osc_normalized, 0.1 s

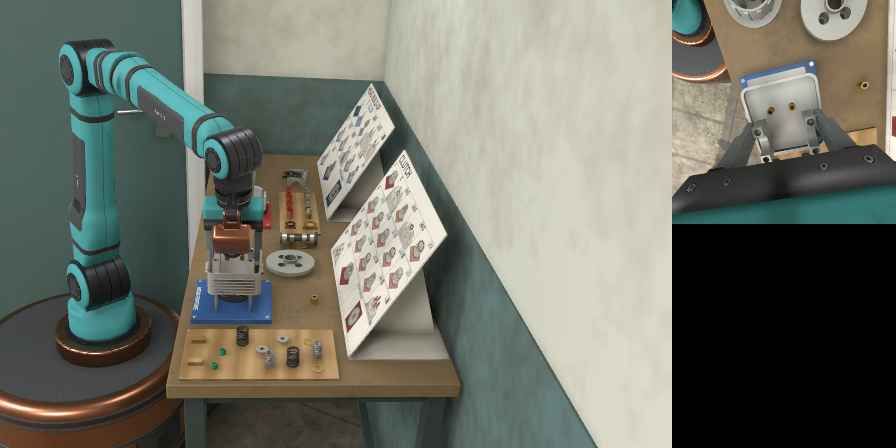R 379 -499 114, 2 14 -99, 99 -14 0, 79. Camera 265 -1710 776, 23 87 -44, 97 -22 7

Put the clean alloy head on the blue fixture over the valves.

[0.000, 0.002, -0.052, 0.000, 0.000, 0.000, -0.25]
